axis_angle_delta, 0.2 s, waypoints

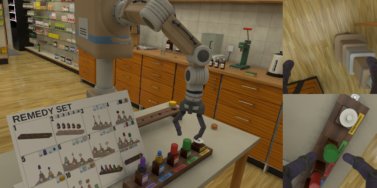R 102 -669 118, 0 0 -100, 64 -77 0, 47, tips 0 -32 146, 0 31 146. L 344 322 418, 0 0 -100, 0 -100 0, 126, tips 0 75 146, 0 -74 147. Base. Camera -454 -1267 547, 46 82 -33, 88 -47 6

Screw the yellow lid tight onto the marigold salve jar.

right position: 1.9 2.8 1.2; rotation: 0.01 0.00 1.00 10.9; gripper: 6.1; thumb: 0.0 -0.6 0.0; index: 0.0 0.7 0.0
left position: 0.1 0.0 0.0; rotation: -0.98 0.06 0.19 0.1
base: 0.0 0.0 0.0
